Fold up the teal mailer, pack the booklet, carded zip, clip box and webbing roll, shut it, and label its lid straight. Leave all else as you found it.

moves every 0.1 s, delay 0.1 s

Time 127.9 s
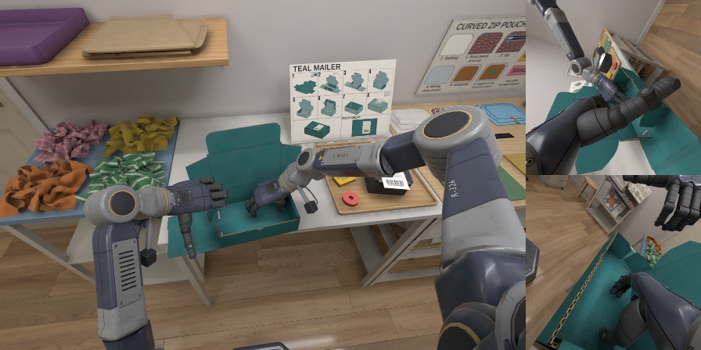C548 R502663356495599514402498482062t513507624i523584625m506584625r490540566l478539560e573563321 L460632340495586551403508477049t623481541i523419605m505415608r487422606l468431591e445634253 E493549

Rt505507502
Ri501501501 L500502505
Rt503504501i500500501 L500502506
Rt502507500i500497500m500497500r500500499l501500499 L500502506
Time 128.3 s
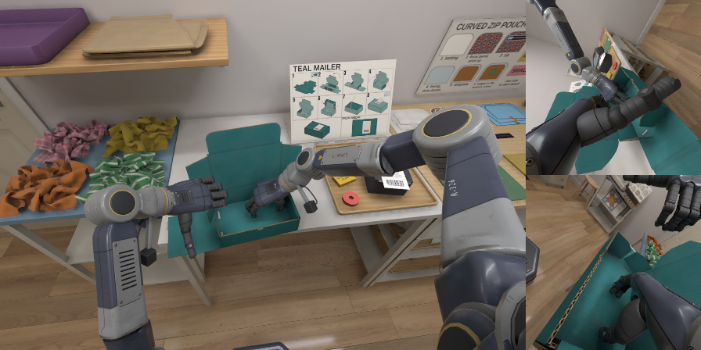C548 R502663356496599514402498482061t514508625i524584625m506584625r490540566l478539560e573563321 L460632340495586551403508477049t623481541i523419605m505415608r487422606l468431591e445634253 E493549

Rt502513499i499494500m500494499r500500497l501500497
Rt502521498i499491500m500491499
Rt502519499i500492500m500495499r500500497l501500497
Rt502514499i500494500m500501500r500500497l501500497
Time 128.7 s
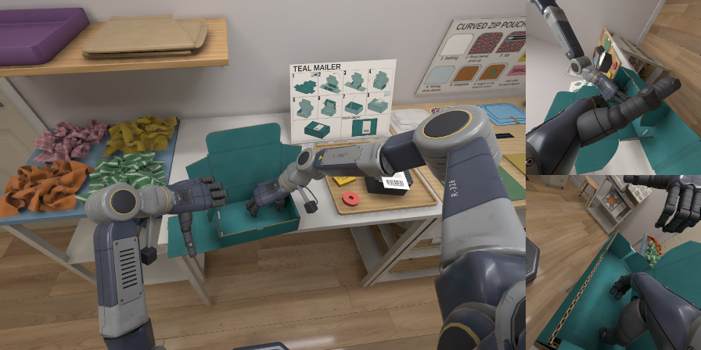C548 R502663356495599513402498482058t513508624i523584625m506577624r490540563l479539557e573563321 L460632341495586551403508477049t623481541i523419605m505415608r487422606l468431591e445634254 E493549

Rr500500497 Lt498505509i500499504m500500501
Rm500502501r500500497l500500498 Lt485518537i500491514m500498504r500508497l500502499
Rt503514500r500501497l500500498 Lt461527559i500481518m501489513r501525486l503513495
Lt433525563i501481514m501482515r503533473l507524484
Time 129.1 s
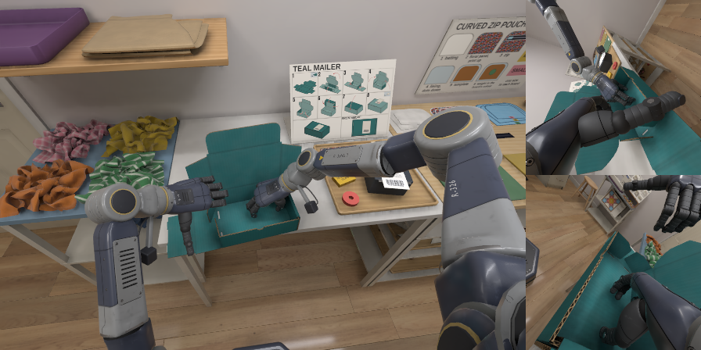C548 R502663356495599513402498482059t513508623i523585625m506579625r490540560l479539554e573563320 L460632341495586551403508477066t615494566i523412616m505413611r487428604l468433590e445634254 E493549

Rr500501498l500501498 Lt410513545i501482503m501483511r503526469l509526477
Li500496501l509515479
Li500499500r501503489l506505485
Rr499501499l500501499 Lt488499501i500502501r501501494l502501492
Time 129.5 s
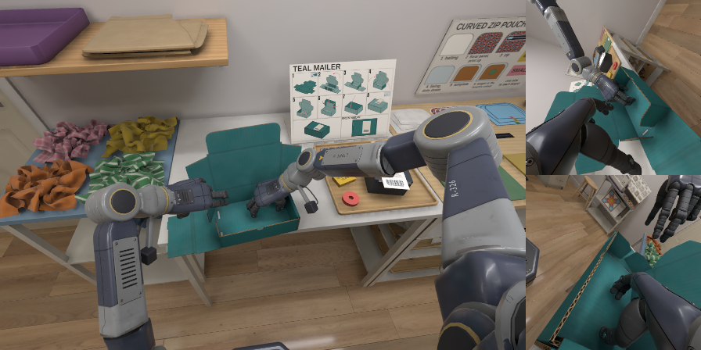C548 R502663356495599513402498482059t513508623i523585625m506579625r491541557l479540552e573563321 L460632341495586551403508477096t523513623i524393624m506394625r489459571l478461566e445634254 E493549

Rt502512501i500494501 Lt495498501i500503501m500504501l501500496
Rt502509501i500496501m500502500r499501499l500501499 L495505504499501499500t497489501i500511501m500512500l500500498
Rt502507501m500503500r500501500l500501500 L489509506497502497500t499493502i500503501m500504500r500500499
Rt502506501i500497500m500503500r500501502l500500502 L485511507496502496500t499498500i500500499
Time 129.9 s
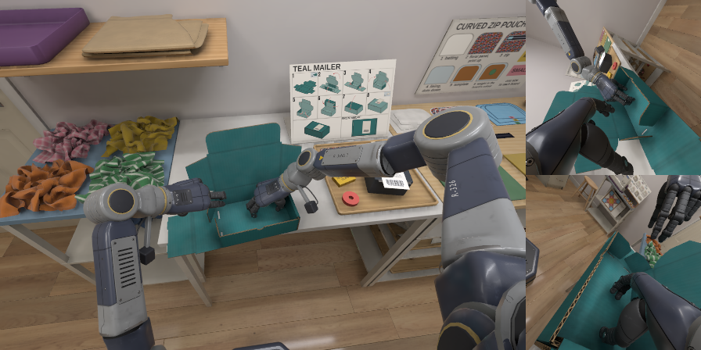C548 R502663356495599513402497482059t513508624i523584625m506580625r490542556l478541551e573563321 L458633341496587550403509478089t515506624i524402626m506401625r490459567l479461560e445634254 E493549

Rt502505501i500498500m500502500r500500503l501499503 L484512506496502496500t500496500i500503500m500504500
Rt502505501m500502500r500499504l501499503 L485512506496502495500t500497500i500504500m500505500
Rt502505501i501499501r500499503l501499503 L486511506496503495500t500496500i500505500m500505500
Rt502505501r500499503l500499503 L485511507497502496500t500491501i500505501m500504500r500500499l500500499
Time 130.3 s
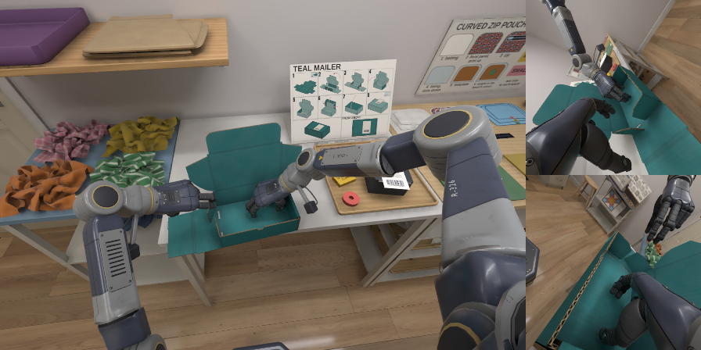C548 R502663356495599514402498482061t513507624i523583625m506583625r490541560l479540554e573563321 L452638342504589545403515481083t515502625i524403626m506404625r490459566l479461560e444633257 E493549

Rt502504501i501500501r500499503 L485512507497502496500t500500499i500501500m500501500r500501500l501500500
Rl500500502 L486511506496503496500t500495500i500502500m500504500r500500499
Rr500500502 L485512506496502496500t500503499i500499499m500499500r499500500
L489517506497501497500
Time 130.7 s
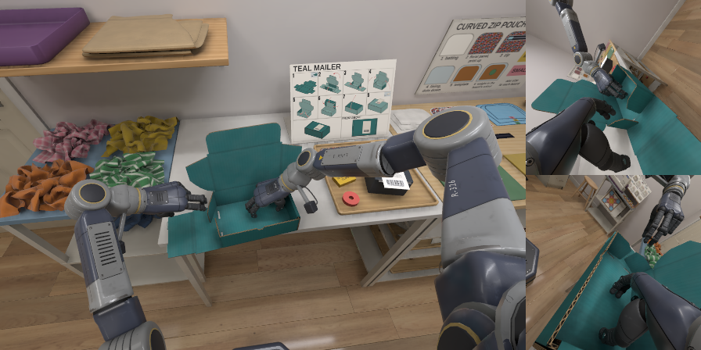C548 R502663356495599513402498482062t513506624i523583625m506583625r490540563l478540557e573563321 L446642344512591540403520484075t515497625i524407626m506408625r490460566l479461560e442632261 E493549

L494523505498501498500
Rl501500501 L498529505
L501532505t500501500
Rr500500501 L510524505
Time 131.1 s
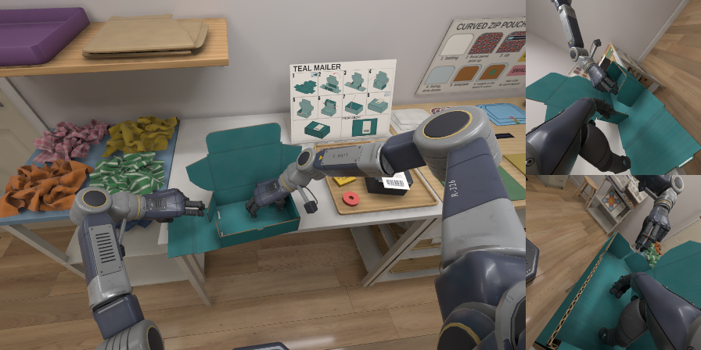C548 R502663356495599513402498482062t513506624i523583625m506583625r490541564l479540558e573563321 L443652345515591538404522484079t515500624i524406625m506406625r490460566l479461560e441632262 E493549

L521513505
L527506508
L528503510
L526502513
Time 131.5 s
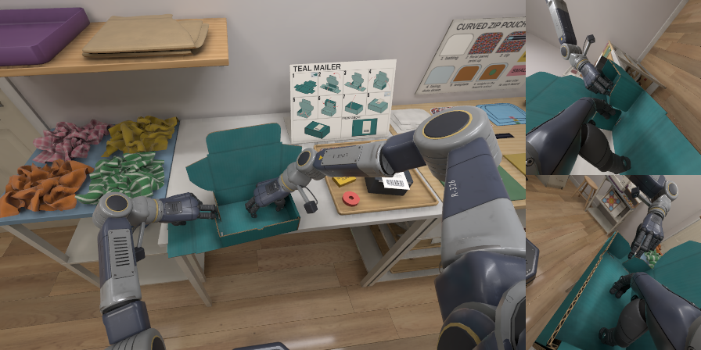C548 R502663356495599513402498482062t513506624i523583625m506583625r490541565l479540559e573563321 L452657347515591538404522484080t515501624i524406625m506406625r490460566l479461560e443633259 E493549

L523502515
L514501512
L505501506
hold
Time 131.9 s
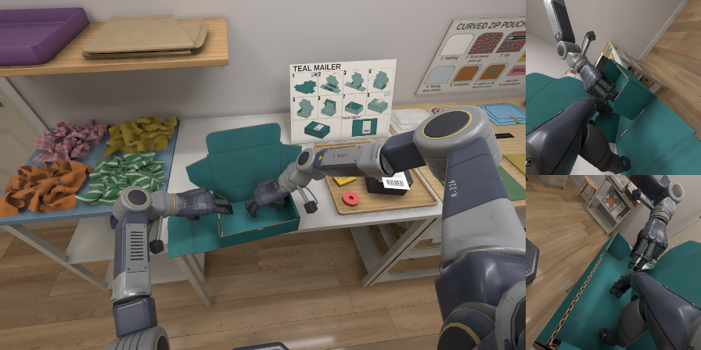C548 R502663356495599513402498482062t513506624i523583625m506583625r490541565l479540559e573563320 L460657351515591538404522484080t515501624i524406625m506406625r490460566l479461560e444632260 E493549

hold
hold
hold
L494496499
L487490493
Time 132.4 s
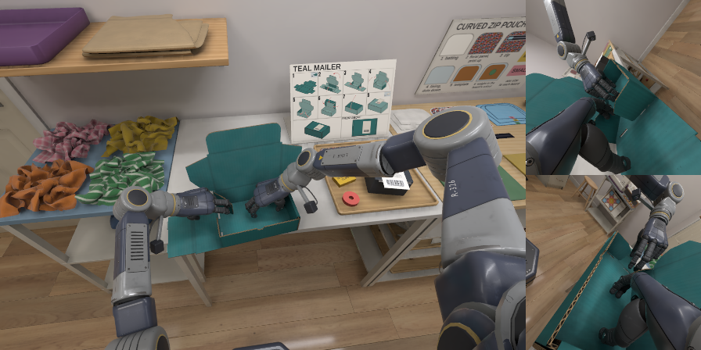C548 R502663356495599513402498482062t513506624i523583625m506583625r490541565l479540559e573563321 L460657351515591538404522484080t515501624i524406625m506406625r490460566l479461560e444632260 E493549

L484484488
L483479485
L482475483
L481473482
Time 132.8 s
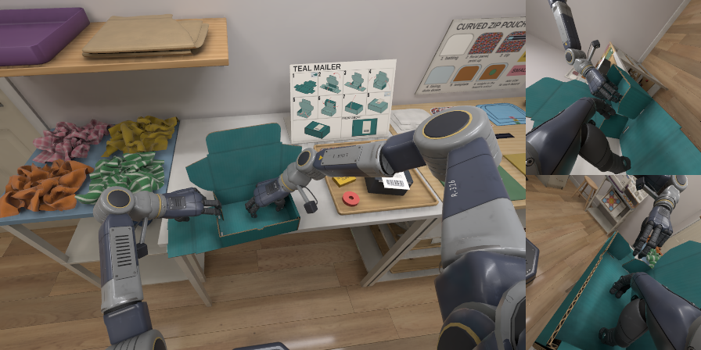C548 R502663356495599513402498482062t513506624i523583625m506583625r490541565l479540559e573563321 L454650345515591539404522485080t515500624i524406625m506406625r490460566l479461560e443633258 E493549

L487482489
L496495498
hold
hold
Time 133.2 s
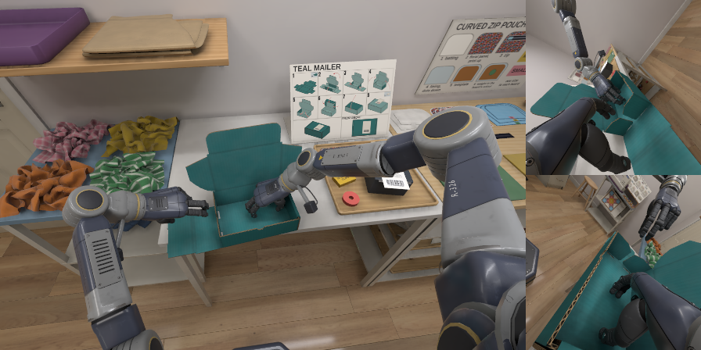C548 R502663356495599513402498482062t513506624i523583625m506583625r490541565l479540559e574563321 L448641339515591538404522484080t515501624i524406625m506406625r490460566l479461560e442633258 E493549

hold
L498501492505499504500t500496500i500504500m500503500
L495500480512497508500t500488500i500512500m500511500
R500502502500500500500 L501501507498500498500t500487500i500513500m500512500
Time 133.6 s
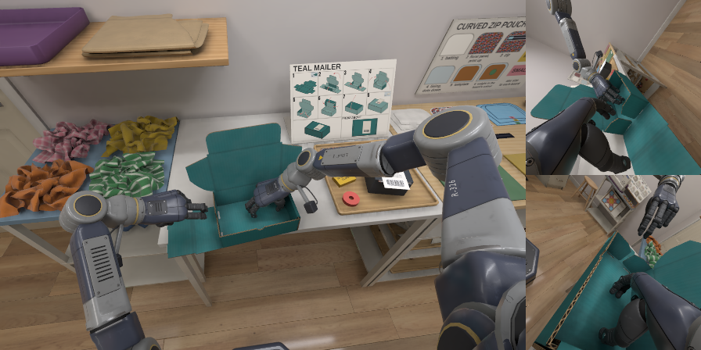C548 R502663356495599513402498482062t513506624i524583625m506583625r490541565l479540559e573563320 L447641335510589544403519484076t515498624i524408625m506408625r490460566l479461560e443633255 E493549

Lt500498500i500501500m500501500
Lt500495500i500502500m500501500r500500498l500500498
Lt500496500i500502500m500502500r500500497l500500497
hold
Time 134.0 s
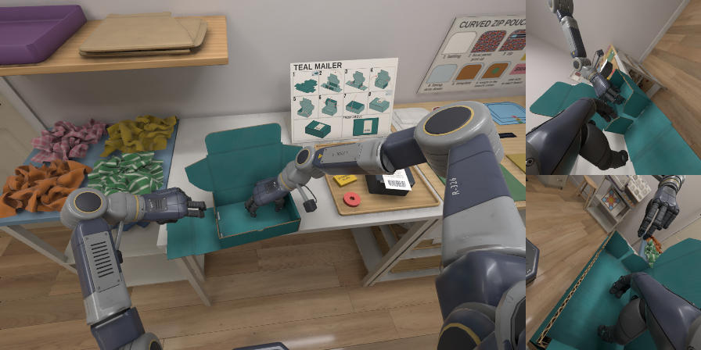C549 R502662355496599513402498482059t517509624i524584625m506583625r490541565l479540559e573561318 L448641337514591539404522484059t515489624i524416625m506414625r490460565l479461559e443633254 E493549

Lt500493500i500505500m500505500r500499498l500499498
L499501496502500502500t500501500i500501500m500502500r500500503l500500503
R501505499 L497501485507498505500t500502500m500502500r500500502l500500502
R501507499 L495499475512496508500r500500502
